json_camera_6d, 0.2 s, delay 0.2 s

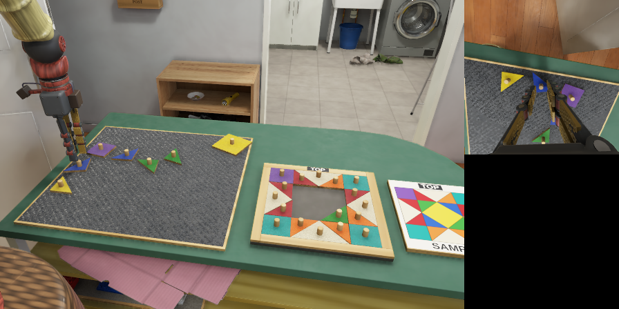R -412 -11 967, 1 84 55, -4 -55 84, 26. Camera 1430, -1 -84 -55
{"arm": {"position": [-0.412, -0.011, 0.967], "rotation": [-0.999, 0.032, -0.030, -0.043, -0.547, 0.836], "gripper": 0.026}}

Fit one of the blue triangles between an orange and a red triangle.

{"arm": {"position": [-0.412, 0.007, 0.978], "rotation": [-0.999, 0.033, -0.030, -0.043, -0.546, 0.837], "gripper": 0.026}}
